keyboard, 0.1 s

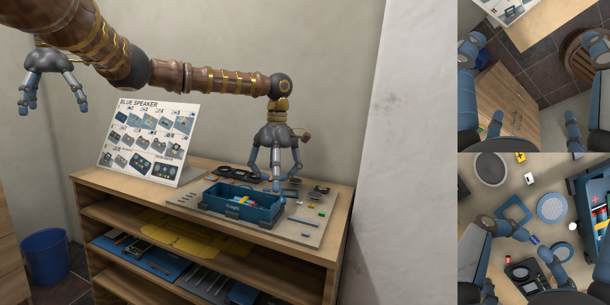R 143 319 754, -1 99 -13, -99 1 13, 26, tips 0 -23 163, 146 0 157, 0 22 163, -144 0 159. L -567 111 874, 0 100 0, 95 0 -30, 195, tips 0 110 179, 110 0 179, 0 -110 179, -110 0 179. Camera 373, 0 29 96, 100 -1 0

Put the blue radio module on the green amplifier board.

R> a6 f7 w4 i1 e3
